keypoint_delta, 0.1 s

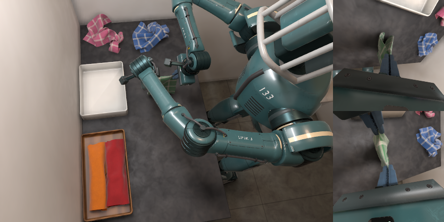R 91 895 570, -30 91 29, -15 -34 93, 4. L -9 895 552, 15 92 36, -14 -34 93, 2. Camera 1063, 5 91 42, 100 -6 0

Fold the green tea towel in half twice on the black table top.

R502502486500498503501502495 L502501486501502495500498503
